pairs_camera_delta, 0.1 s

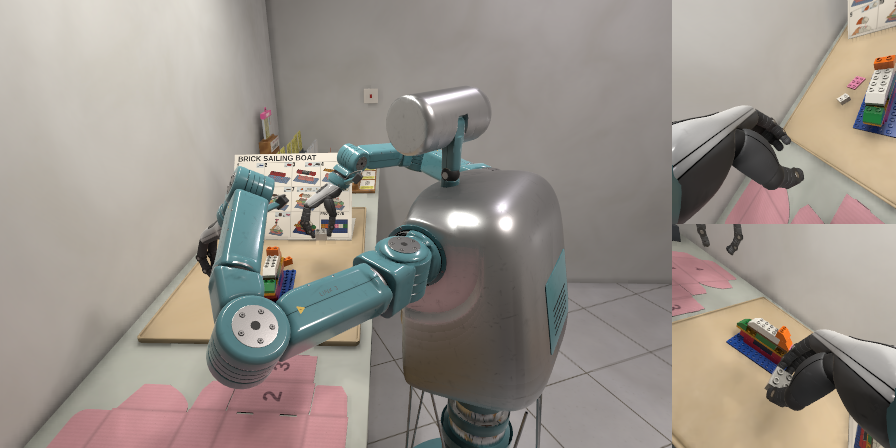R -42 24 1151, 7 99 14, -100 8 -4, 27, tips 15 26 124, 21 68 125, 4 68 125. L -224 100 850, 4 92 39, 88 15 -45, 40, tips 15 -19 125, 21 -74 126, 4 -75 126. Base. Camera 617, -5 -92 -40

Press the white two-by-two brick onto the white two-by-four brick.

R: position x=-43 y=+2 z=-26 rotation rx=+0.4 ry=+1.2 rz=+0.9 grip=-15 thumb thumb_x=+1 thumb_y=+14 thumb_z=-4 index index_x=+0 index_y=-8 index_z=-2 middle middle_x=+0 middle_y=-5 middle_z=-2 | L: position x=+0 y=+0 z=+0 rotation rx=+0.1 ry=+0.0 rz=-0.1 grip=-1 thumb thumb_x=+0 thumb_y=+1 thumb_z=+0 index index_x=+0 index_y=+0 index_z=+0 middle middle_x=+0 middle_y=-1 middle_z=+0 | base forward=+0 left=+0 turn_left=+0.0
